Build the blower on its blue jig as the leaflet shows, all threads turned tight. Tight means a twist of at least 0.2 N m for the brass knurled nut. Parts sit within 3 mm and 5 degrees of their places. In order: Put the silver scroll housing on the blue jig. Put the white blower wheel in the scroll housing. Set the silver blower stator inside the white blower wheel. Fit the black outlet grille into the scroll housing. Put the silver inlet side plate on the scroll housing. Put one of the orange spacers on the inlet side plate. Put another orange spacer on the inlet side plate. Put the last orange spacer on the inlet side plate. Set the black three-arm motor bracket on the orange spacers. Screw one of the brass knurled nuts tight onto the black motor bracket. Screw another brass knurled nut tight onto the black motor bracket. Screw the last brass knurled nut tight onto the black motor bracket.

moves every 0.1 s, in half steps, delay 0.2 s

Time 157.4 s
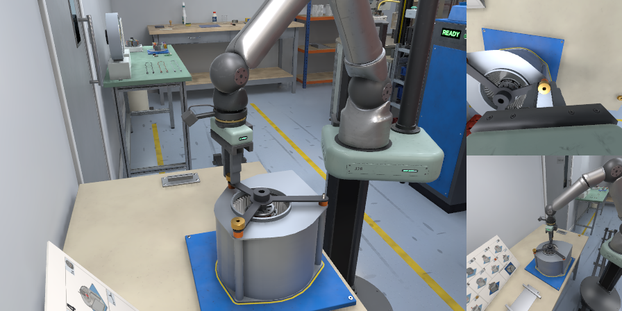C524 R497598433500600500456500590025e557489480

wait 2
R500500500500550500500
R500500500500600500500
R500500500500614500500
R500500500500616500500
R500500500500616500500
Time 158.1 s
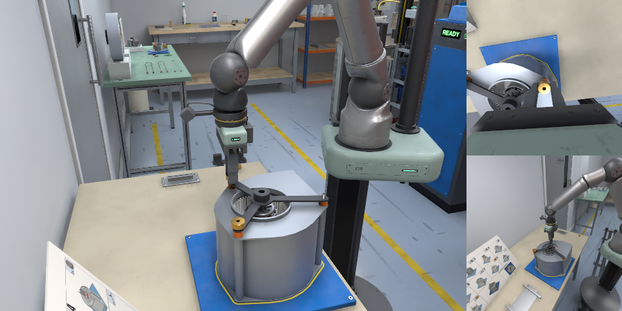C524 R497598433500600500504500600025e559490477

R500500500499616502500e522504473
R500500500499616502500
R500500500500614500500
R500500500500616500500
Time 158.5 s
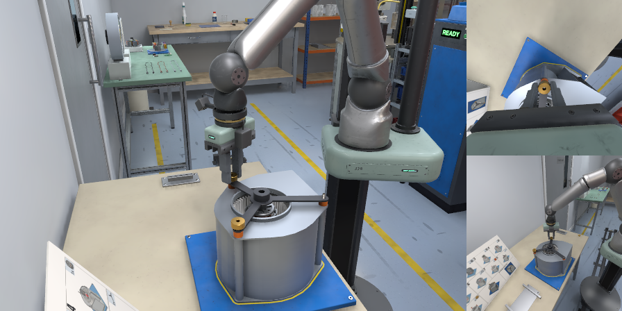C524 R497598433500600500581500559025e564490471

R500500500500616500500
R500500500500616500500
R500500500500616500500e522510469
R500500500500616500500
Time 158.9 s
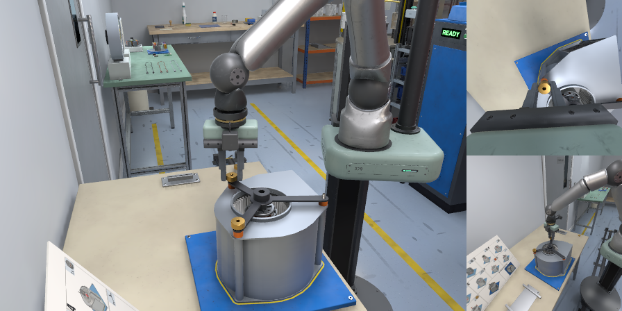C524 R498598433500600500596500474025e567492466

R500500500500616500500
R500500500500614500500
R500500500500616500500
R500500500500616500500e524522461
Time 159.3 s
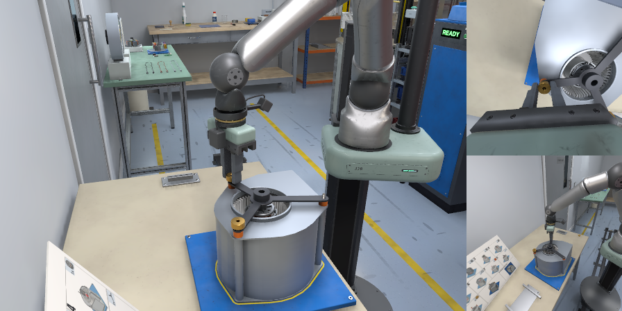C524 R498598433500600500540500408024e572495459

R500500500500616500500
R500500500500616500500
R500500500500616500500
R500500500500616500500
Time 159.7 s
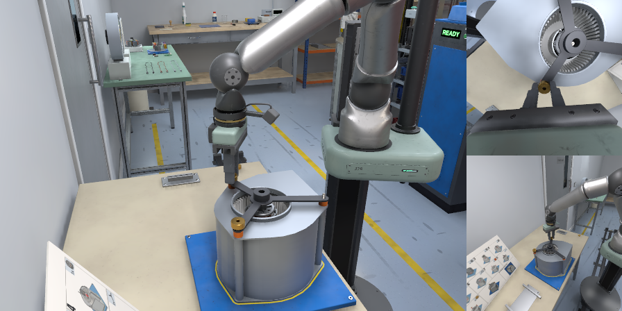C524 R498598433500600500453500412023e577499451

R500500500500616500500e522534459
R500500500500614500500
R500500500502614501500
R499500502502616501500
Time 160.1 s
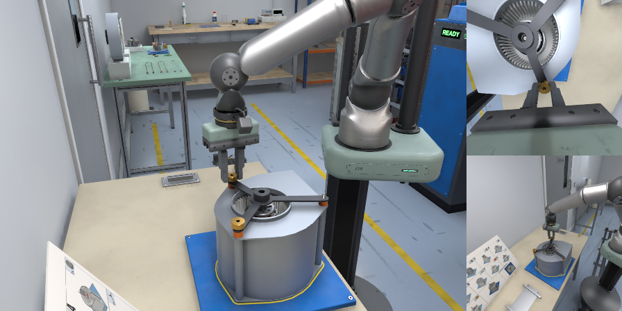C524 R498598433500600500402500482023e581506443

R500500500500608500500
R500500500500566500500
R500500500500522500510
hold
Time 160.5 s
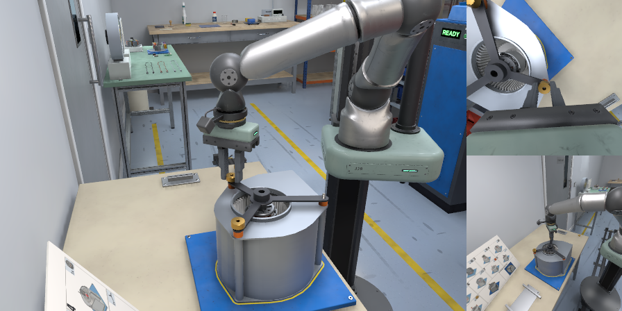C524 R498598433500600500419500559023e584513437

hold
hold
R499500502500492500500e501504496
R499500502500454500500
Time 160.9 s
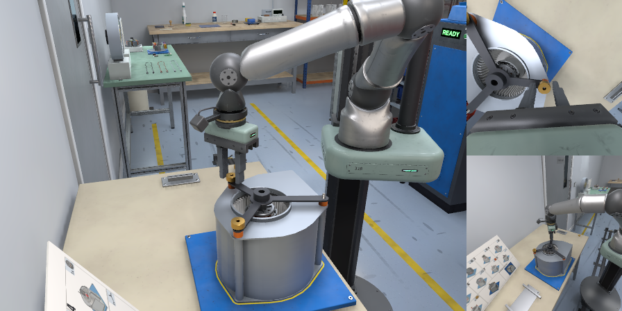C524 R498598433500600500421500562033e584513437

R500500500500412500500
R500500500500394500500
R500500500502390501500
R500500500500390500500
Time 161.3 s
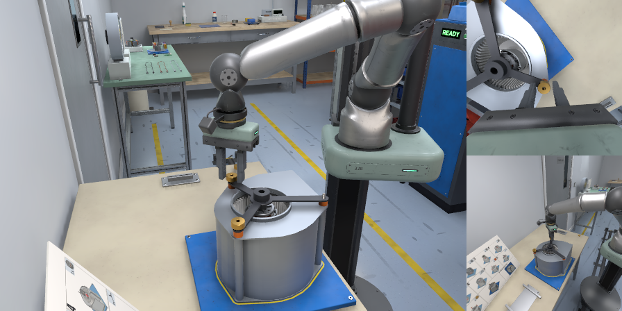C524 R497598433500600500402500521033e582508442

R500498500500392500500e482472532
R500498500500392500500
R500500500500392500500
R499500502500390500500
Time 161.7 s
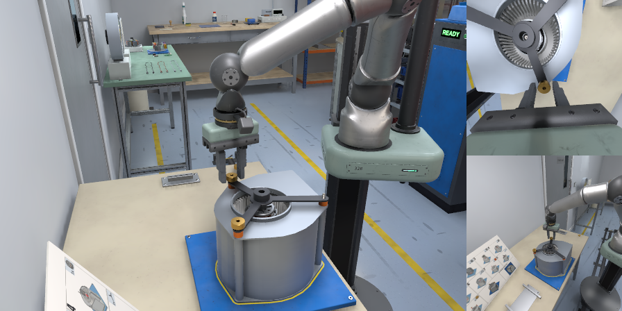C524 R497598433500600500420500440033e578501449

R500500500500390500500
R501500498500390500500e484484527
R500500500502392501500
R500500500502392501500
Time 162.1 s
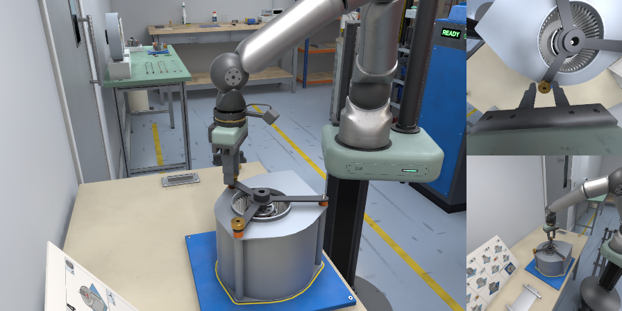C524 R497598433500600500492500400033e574496457

R500500500501392498500
R500500500501392498500
R500498500500390500500
R500498500500390500500
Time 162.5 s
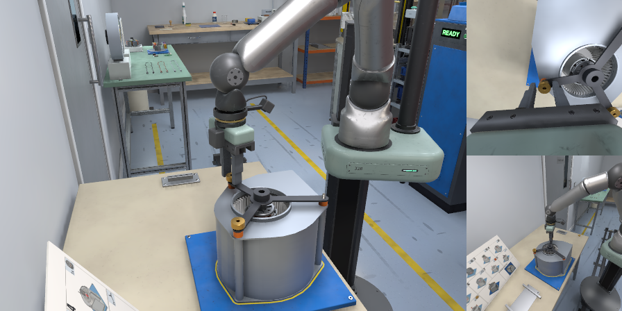C524 R497598433500600500569500427033e569493463

R500500500500392500500
R500500500500392500500
R500500500500390500500e486496519
R500500500500392500500
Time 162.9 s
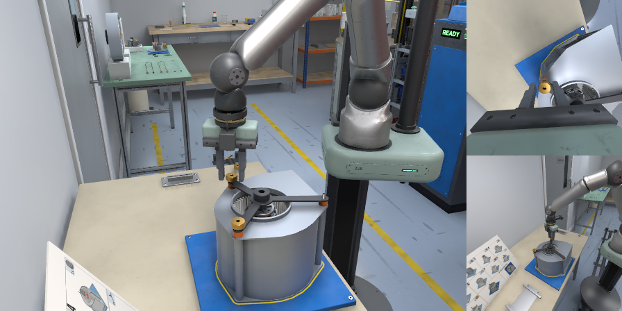C524 R497598433500600500600500504033e565491470

R500500500500400500500
R499500502500438500500
R500500500500478500467
hold
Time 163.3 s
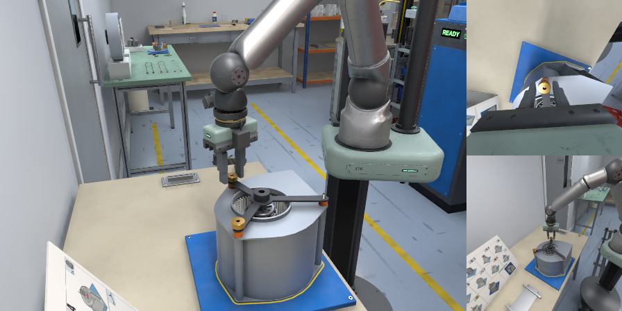C524 R497598433500600500569500572033e562490473

R500500500
hold
hold
hold
R500500500500538500500
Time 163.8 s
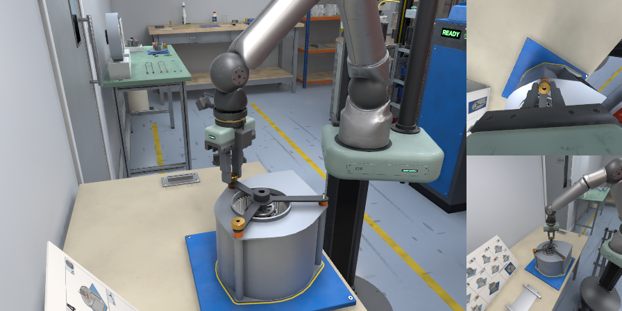C524 R498598433500600500566500575023e562490473

R500500500500576500500
R500500500500586500500
R500500500500586500500
R500500500500588500500
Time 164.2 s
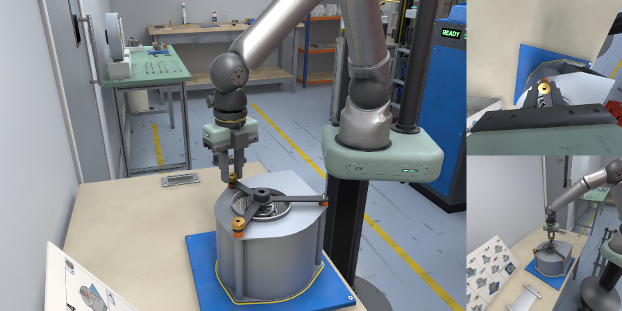C524 R498598433500600500592500538023e564491471

R500500500500588500500e517506476
R500500500500586500500
R500500500500586500500
R500500500500588500500
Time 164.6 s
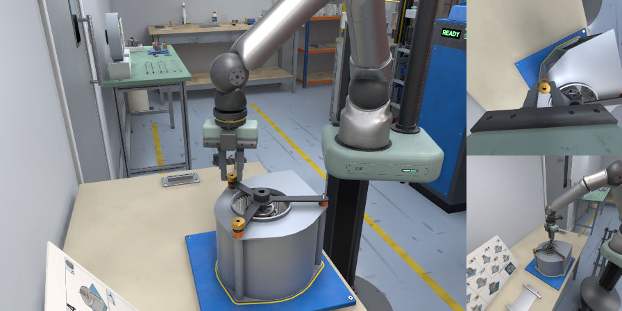C524 R498598433500600500596500472023e567492466

R500500500500586500500
R500500500500578500500
R500500500500570500500
R500500500500566500500e514510479
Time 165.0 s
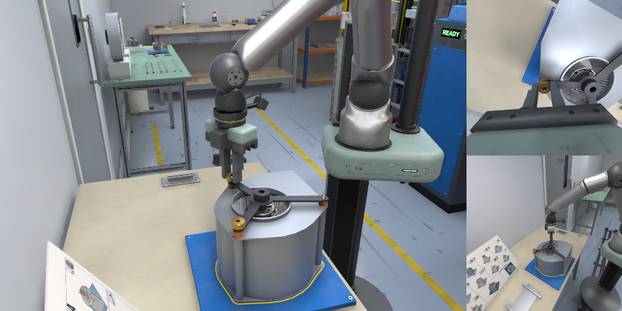C524 R498598433500600500560500420023e570493462

R500500500499564502500
R500500500499564502500
R500500500500566500500
R500500500500568500500
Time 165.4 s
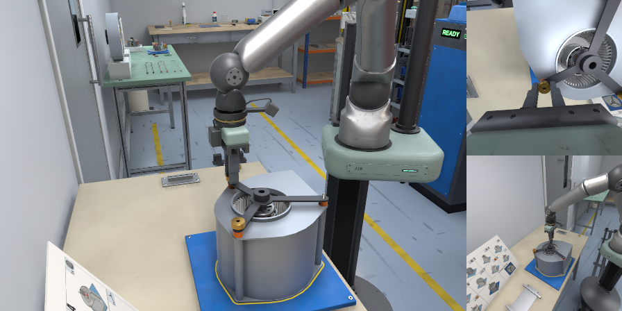C524 R498598433500600500514500401023e573495458

R500500500500564500500
R500500500500548500500
R500500500500534500500
R500500500500526500500
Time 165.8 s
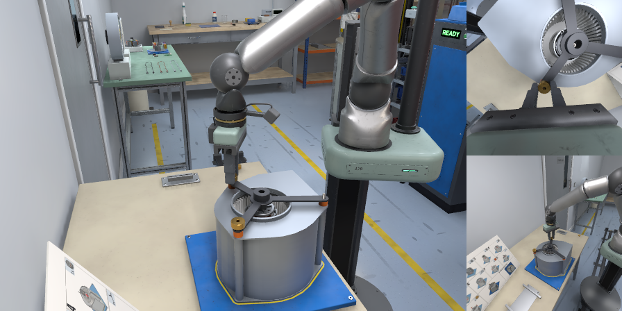C524 R498598433500600500470500404025e575497454

R500500500500522500500e508508488
R500500500500522500500
R500500500500526500500
R500500500500542500500
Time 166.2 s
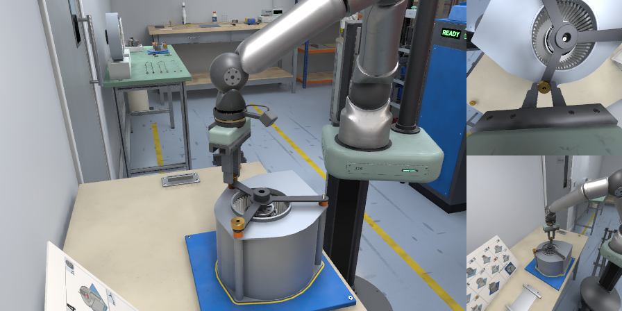C524 R498598433500600500454500411025e576499452

R500500500500558500500
R500502500500564500500
R500502500500564500500
R499502502500566500500
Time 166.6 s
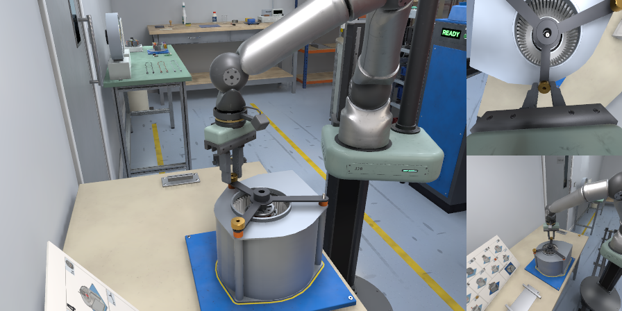C524 R498598433500600500423500436024e578501449

R500500500500564500500
R500500500500548500500e510518480
R500500500500532500500
R500500500500524500500
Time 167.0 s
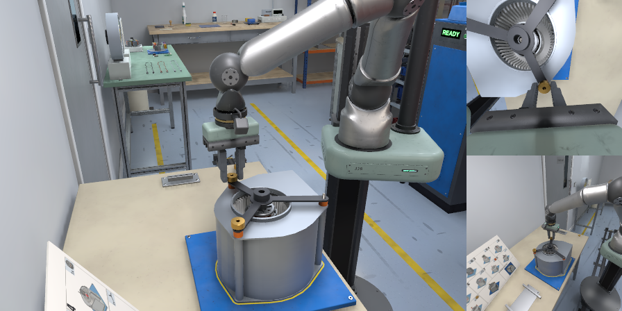C524 R498598433500600500403500475025e580505445

R499500502500522500500
R500502500500522500500
R500502500500524500500
R500500500500540500500
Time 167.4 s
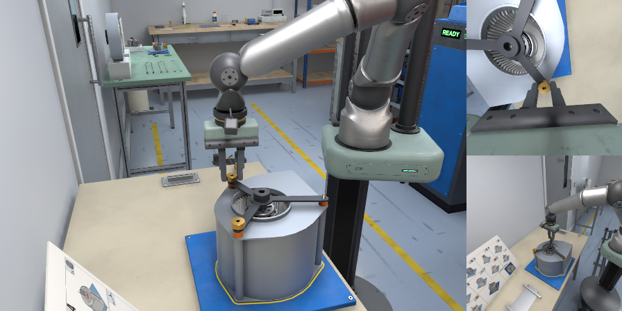C524 R498598433500600500400500494024e581506443

R500500500500556500500
R500500500500566500500
R500502500500564500500
R500502500502538501500
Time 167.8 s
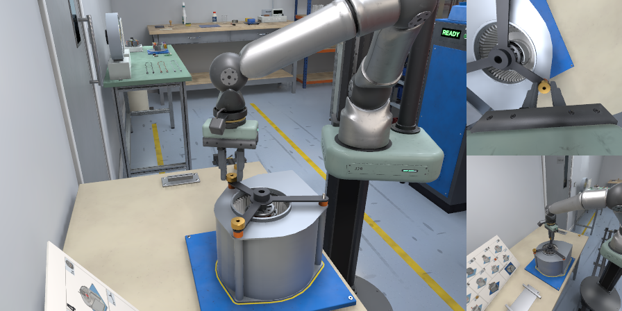C524 R498598433500600500405500532025e583510440

R500502500502514501500
hold
hold
R500500500500500500510
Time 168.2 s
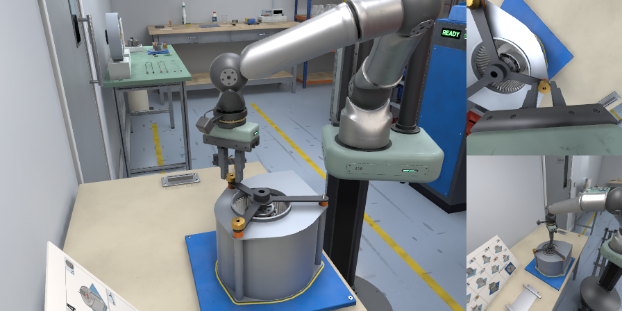C524 R498598433500600500412500548025e584511438

R500500500500500500508
hold
hold
R500500500500492500500e501502498
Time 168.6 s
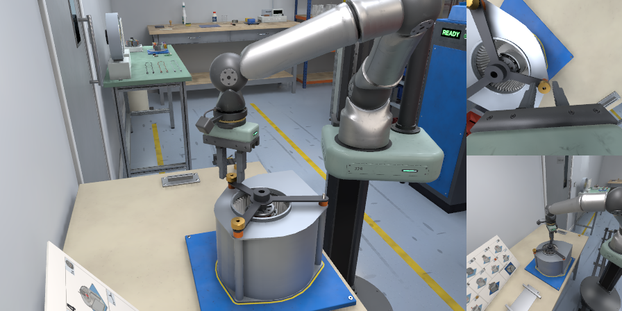C524 R498598433500600500412500548033e584511438

R500500500500454500500e495490509
R500502500500414500500
R499500502500398500500
R500500500500396500500
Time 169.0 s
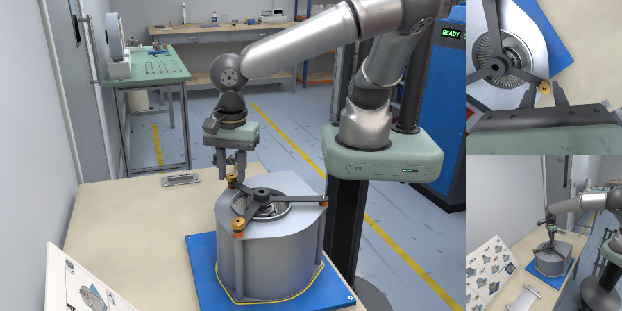C524 R498598433500600500400500505033e582509441

R500500500500394500500e483472530
R498500499500394500500
R500500500500396500500
R500500500501396498500
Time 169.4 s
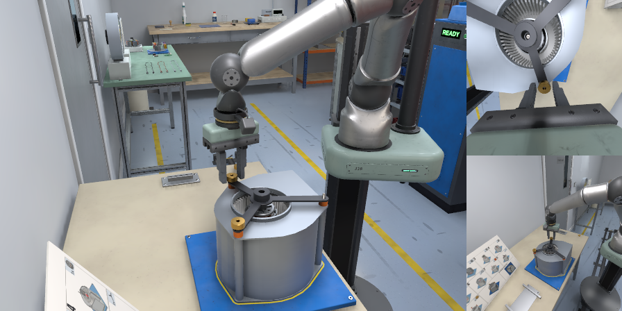C524 R497598433500600500422500438033e579502448

R500500500501394498500
R500500500500394500500e483482529
R500500500500396500500
R500500500500404500500
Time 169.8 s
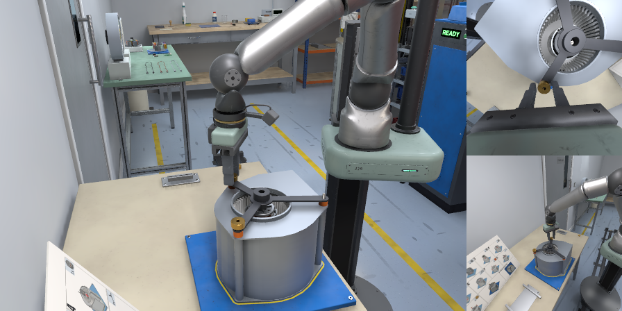C524 R497598433500600500492500400033e574497456

R500500500500440500500
R502500501500480500467
hold
R498500499
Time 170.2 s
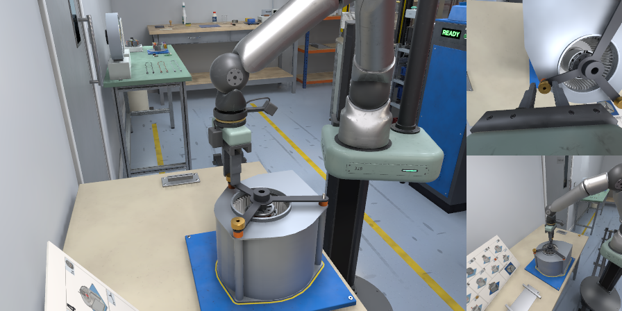C524 R498598433500600500538500407026e572494460

hold
hold
hold
R498500499500528500500
R498500499500554500500
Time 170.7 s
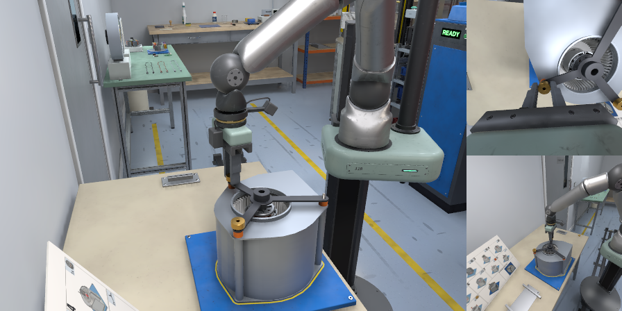C524 R498598433500600500538500407025e572495460

R500500500500562500500
R502500501500560500500
R500500500500544500500
R500500500500528500500
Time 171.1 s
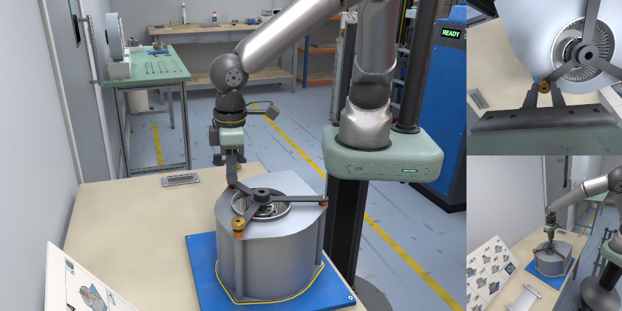C524 R498598433500600500495500400024e574496456

R500500500500494500500
hold
hold
hold
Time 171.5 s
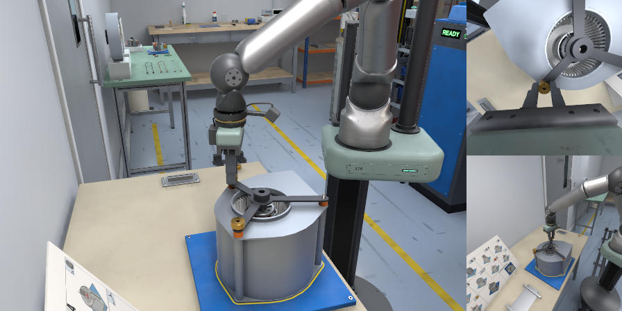C524 R498598433500600500492500400024e574496456

hold
R500500500500522500500
R500500500500542500500
R500500500500532500500
R500500500500512500500
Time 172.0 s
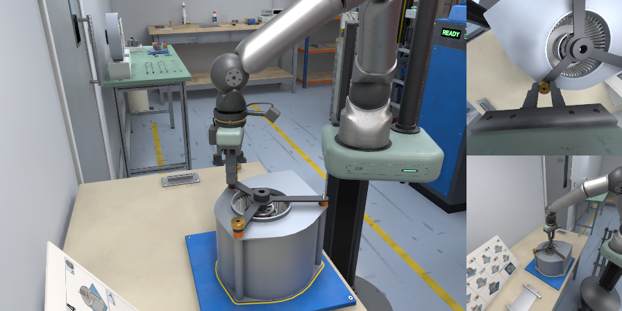C524 R498598433500600500481500402024e575497455

hold
hold
R500500500500502500511
hold
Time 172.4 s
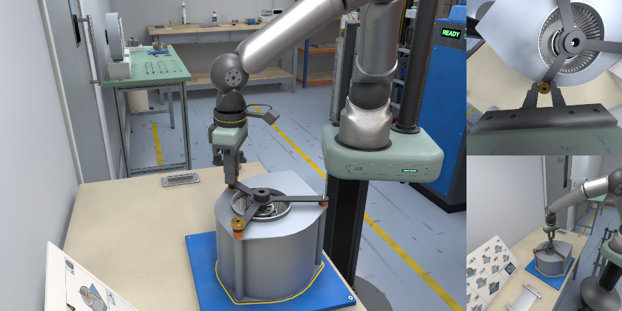C524 R498598433500600500473500404025e575497455

hold
hold
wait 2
R500476506500498500500
R501456517500492500506
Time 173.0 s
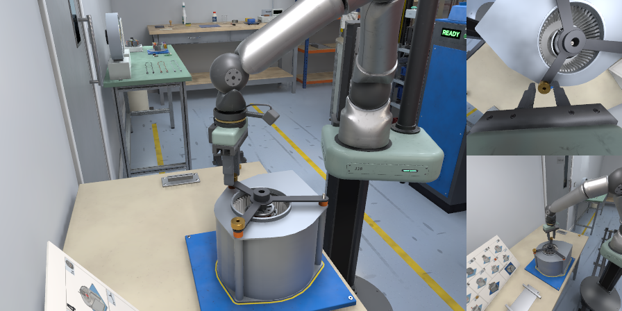C524 R498598433500600500472500404036e575497455

R502460542500478500500
R503478570500462500500
R502502594500450500500
R504524607500442500500
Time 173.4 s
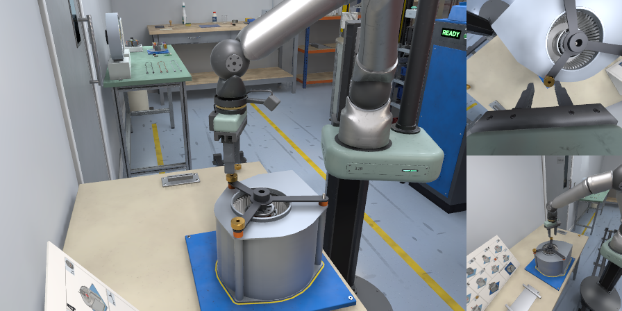C524 R498591440500600500484500401042e576491463

R506542610500440500500e480482546
R506550608500442500500e474490538
R505552606502442501500
R504552607502442501500
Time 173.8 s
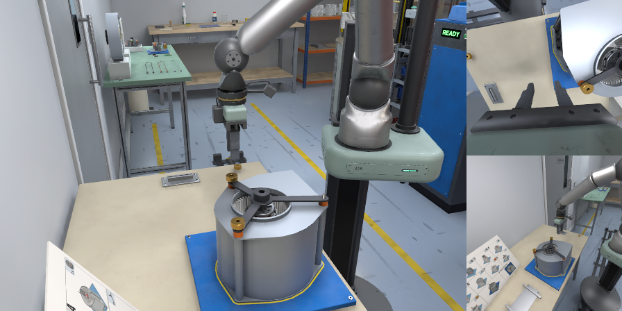C524 R499597464500600499527499404042e571486475

R506552608502442501500
R506552608500442500500
R504550607501442498500
R504552607502440499500
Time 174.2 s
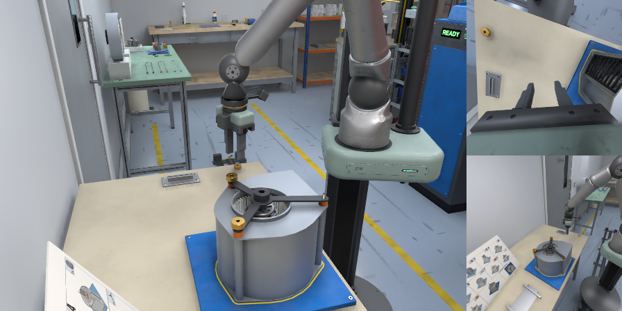C524 R500609488500600500566500425042e562486484

R505552606502440501500
R506552608500442500500
R504550607500442500500
R505550606500444500500
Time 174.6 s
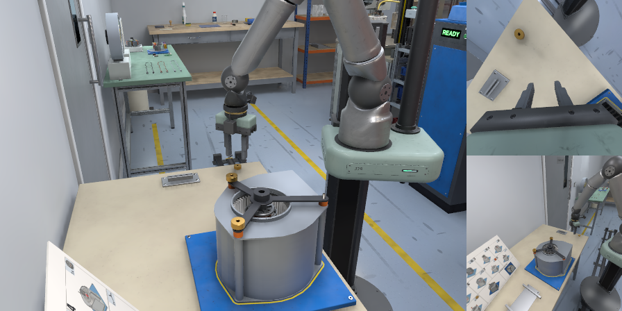C524 R501621511500600500592500462042e549489497

R505546591500452500500
R504542574500460500500
R502536544501474502500
R500530521501488502500
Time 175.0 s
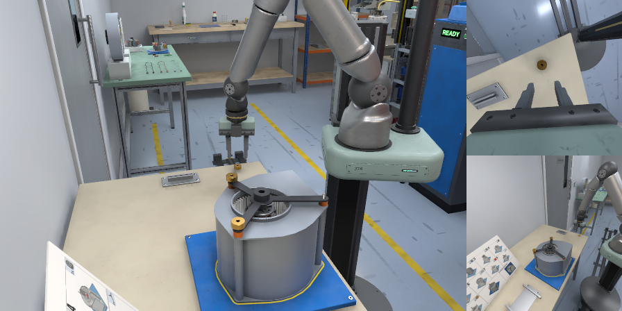C524 R502632533501600500600499501042e538494514

R500518506
hold
hold
hold
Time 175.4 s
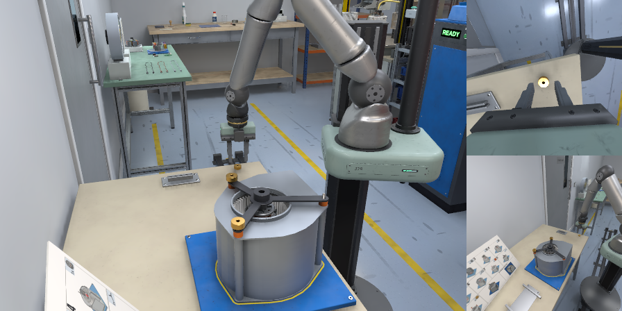C524 R502637537500600500600500510042e535497517

R499516498
R499530498499500498500
R498532499
R500524500500500500500
